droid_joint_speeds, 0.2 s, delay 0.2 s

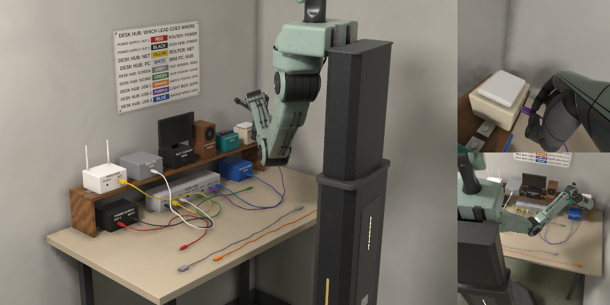R joints 44 36 79 -20 -78 55, 581 -553 954, 31 -5 -95, -11 -99 2, 0, tips 21 42 128, 25 68 131, 8 55 75, -13 52 67. Torso joints 645. Base. Camera -858 1599 1760, 57 -76 -32, -80 -60 0

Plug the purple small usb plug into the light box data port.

[0.02, -0.04, 0.07, 0.01, -0.02, -0.02, 1.00, -0.002, -0.040, 0.030, -0.007, 0.036, 0.032, 0.000, 0.000, -0.008, 0.000, 0.000, -0.005, 0.000, 0.000, 0.000, 0.00]
